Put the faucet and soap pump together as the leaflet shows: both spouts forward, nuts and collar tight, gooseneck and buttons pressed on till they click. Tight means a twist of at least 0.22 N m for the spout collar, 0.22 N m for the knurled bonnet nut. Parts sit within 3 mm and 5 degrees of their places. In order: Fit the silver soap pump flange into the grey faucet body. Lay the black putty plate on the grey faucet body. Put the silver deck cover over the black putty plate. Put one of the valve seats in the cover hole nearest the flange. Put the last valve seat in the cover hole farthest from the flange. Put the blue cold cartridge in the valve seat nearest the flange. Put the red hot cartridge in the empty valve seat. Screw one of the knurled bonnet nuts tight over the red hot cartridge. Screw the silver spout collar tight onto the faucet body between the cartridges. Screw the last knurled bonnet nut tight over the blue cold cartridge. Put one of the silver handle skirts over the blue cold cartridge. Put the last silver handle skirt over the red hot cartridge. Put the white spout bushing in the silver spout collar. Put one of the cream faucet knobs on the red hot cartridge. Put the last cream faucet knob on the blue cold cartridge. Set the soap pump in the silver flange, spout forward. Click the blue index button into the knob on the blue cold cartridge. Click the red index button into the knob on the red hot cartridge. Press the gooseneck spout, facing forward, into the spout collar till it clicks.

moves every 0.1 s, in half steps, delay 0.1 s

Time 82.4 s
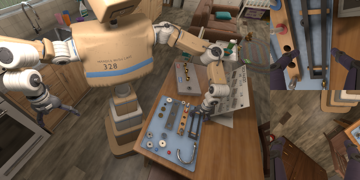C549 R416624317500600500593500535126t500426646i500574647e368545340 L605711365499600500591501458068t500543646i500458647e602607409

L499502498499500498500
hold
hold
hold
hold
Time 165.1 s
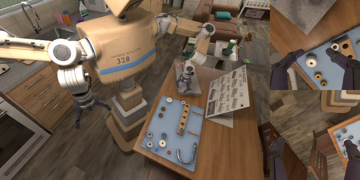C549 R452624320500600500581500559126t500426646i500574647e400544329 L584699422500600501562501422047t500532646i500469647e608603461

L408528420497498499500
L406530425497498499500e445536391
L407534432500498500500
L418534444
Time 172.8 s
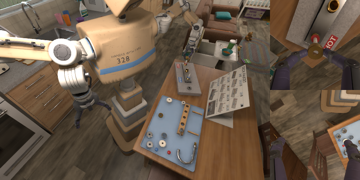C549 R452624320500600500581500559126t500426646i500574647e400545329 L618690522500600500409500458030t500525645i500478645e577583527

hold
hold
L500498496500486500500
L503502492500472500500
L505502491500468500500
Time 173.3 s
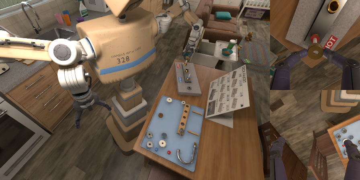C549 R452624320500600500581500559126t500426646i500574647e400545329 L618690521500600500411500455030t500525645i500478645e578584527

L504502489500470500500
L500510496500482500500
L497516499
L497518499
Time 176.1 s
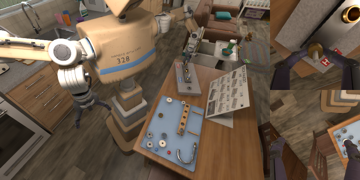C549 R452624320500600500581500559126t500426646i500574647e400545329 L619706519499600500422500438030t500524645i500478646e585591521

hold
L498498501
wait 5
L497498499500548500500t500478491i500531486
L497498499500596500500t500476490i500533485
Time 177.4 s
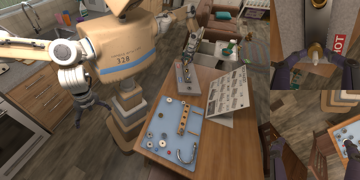C549 R453624320500600500581500559126t500426646i500574647e400545329 L619706519499600500401499511029t500524645i500478646e590588517

L497496499500612500500
L496496500500614500500
L495498498500616500500
L495496498500614500500t500478491i500532485
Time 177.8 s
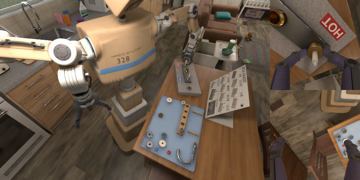C549 R452624320500600500581500559126t500426646i500574647e400545329 L619706519500600500445500583029t500524645i500478646e592586515

L496496500500612500500
L496498500500612500500
L496496500500616500500
L496496500500614500500
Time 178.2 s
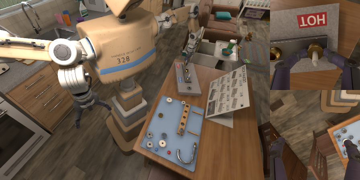C549 R452624320500600500581500559126t500426646i500574647e400545329 L619706519500600501527499596029t500524645i500478646e593585513

L494496501500614500500
L495496503500616500500
L496496502500614500500
L496496502500614500500e499500503
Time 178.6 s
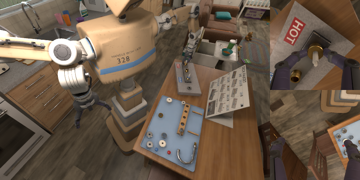C549 R453624320500600500581500559126t500426646i500574647e400545329 L619706519500600500591500541029t500524645i500478646e593585512

L496496502500616500500
L496496502500614500500
L496496502500614500500
L496496502500614500500
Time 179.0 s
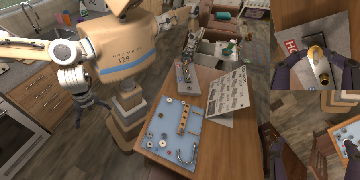C549 R452624320500600500581500559126t500426646i500574647e400545329 L619706519500600500590500457029t500524645i500478646e594585512

L496496502500616500500
L498496501500614500500t500483494i500524490
L498496501500612500500t500494499i500509498
L498496501500606500500t500501500i500499500
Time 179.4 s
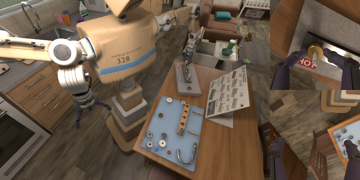C549 R452624320500600500581500559126t500426646i500574647e400545329 L619706519500600500525500403029t500524645i500478646e595585511

L498496501500570500500t500503500i500497500
L498498501499518498500t500504500i500497500
L498498501499458498500
L496498502500412500500t500501500i500497500
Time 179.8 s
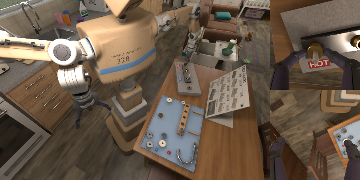C549 R452624320500600500581500559126t500426646i500574647e400545329 L619706519500600500475500403035t500527645i500475646e595585510

L496496500500392500500i500497500
L497496499500388500500t500501500i500497500
L497496499500388500500t500501501e495504509
L497498499500388500500
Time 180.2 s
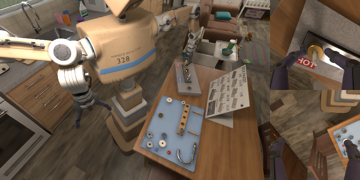C549 R452624320500600500581500559126t500426646i500574647e400545329 L619706519500600500549500413040t500529645i500472646e595585511

L497498499500388500500
L498496501500388500500i500499500
L498496501500390500500
L498496501501388502500
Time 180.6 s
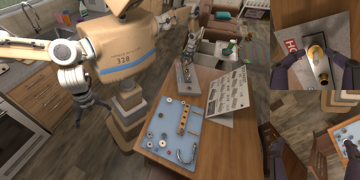C549 R452624320500600500581500559126t500426646i500574647e400545329 L619706519500600500598500479042t500530646i500471646e594585512

L498498501500388500500
L497498499500386500500
L496496500500386500500
L498496501500388500500
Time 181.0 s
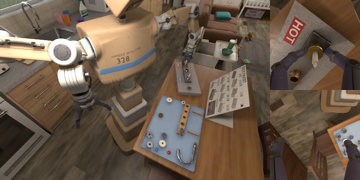C549 R452624320500600500581500559126t500426646i500574647e400545329 L619707519500600500580500560042t500530646i500471646e593585512

L498496501500388500500e495504507
L498498501500388500500
L497498499500390500500
L496496502500388500500
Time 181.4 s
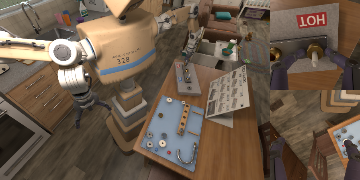C549 R452624320500600500581500559126t500426646i500574647e400545329 L619707519500600500507500600042t500530646i500471646e592586514

L498496501500386500500
L498496501500388500500
L498496501500388500500
L498498501500390500500
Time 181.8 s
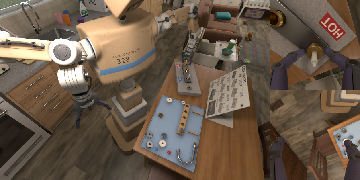C549 R452624320500600500581500559126t500426646i500574647e400545329 L619706519500600500429500570042t500530646i500471646e592586514

L497498499500388500500
L497496499500388500500t500495500i500504501
L496496502499386498500
L496498502499396498500t500495500i500504500
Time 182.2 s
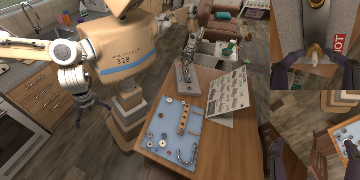C549 R452624320500600500581500559126t500426646i500574647e400545329 L619706519500600500400500493041t500529646i500471646e591587515

L497498499500436500500t500496500i500506500
L498496501500478500500t500492498i500511497
Lt500484494i500524491
Lt500478491i500532486
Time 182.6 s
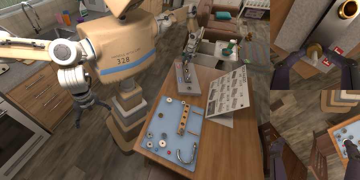C549 R452624320500600500581500559126t500426646i500574647e400545329 L619706519500600500416500446032t500524646i500475647e590587516

L497496499500508500500t500482493i500526490
L498496501500546500500t500483494i500525491
L498496501500584500500t500484494i500523491
L498496501500604500500i500523492
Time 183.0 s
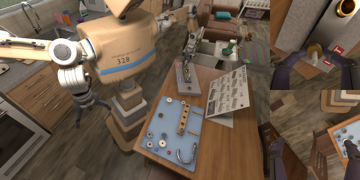C549 R452624320500600500581500559126t500426646i500574647e400545329 L619707519500600500409500458029t500523646i500477646e591587515

L498496501500608500500t500485495i500522492
L497496499500606500500
L497496499500606500500
L497496499500610500500i500521493
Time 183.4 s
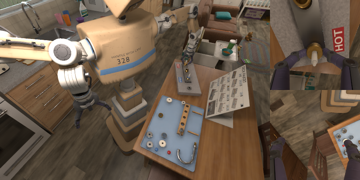C549 R452624320500600500581500559126t500426646i500574647e400545329 L619707519500600500406500535029t500523646i500476646e592586514

L497496499500608500500
L497496499500608500500
L497496499498608501500t500486495e501500502
L497496499500608500500
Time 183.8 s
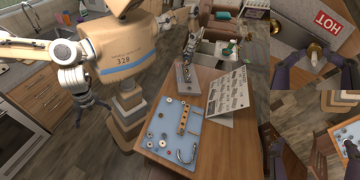C549 R452624320500600500581500559126t500426646i500574647e400545329 L619707519500600500462500593029t500523646i500476646e593586513

L497496499500606500500
L496496500500610500500
L496496500500608500500
L496496500500608500500i500520493
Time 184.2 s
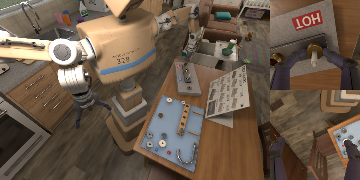C549 R452624320500600500581500559126t500426646i500574647e400545329 L619707519499600500542500591029t500523646i500477646e593586512

L496496500500606500500
L496496500500608500500
L496496500500610500500
L496496500500606500500
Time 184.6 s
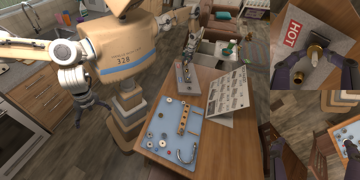C549 R452624320500600500581500559126t500426646i500574647e400545329 L619707519500600500595500531030t500523646i500477646e594585511

L496496500499606498500
L496496502499610498500
L496496502500608500500e499500503
L496496502500608500500
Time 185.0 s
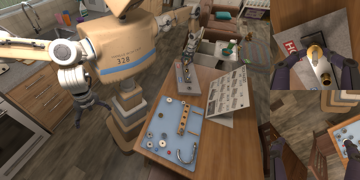C549 R452624320500600500581500559126t500426646i500574647e400545329 L619707519500600500588500452030t500523646i500477646e595585511

L496496502500608500500
L496496502500608500500
L496496502500606500500t500489497i500515496
L496496502499606498500t500496499i500505499
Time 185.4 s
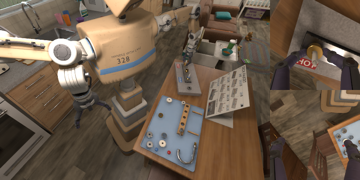C549 R452624320500600500581500559126t500426646i500574647e400545329 L619707519500600500525500403030t500523646i500477646e595585511

L496496502499600498500t500501500i500499500
L498496501500566500500t500503500i500497500
L498496501500520500500t500505500i500495500
L498496501500460500500t500506500i500495500
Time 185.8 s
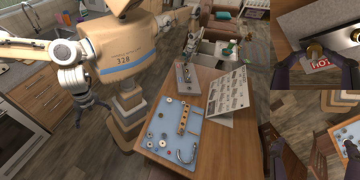C549 R452624320500600500581500559126t500426646i500574647e400545329 L619707519500600500459500409034t500525646i500474647e595585510

L498496501500410500500t500504500i500497500
L498498501500392500500
L498498501500386500500
L497496499500388500500
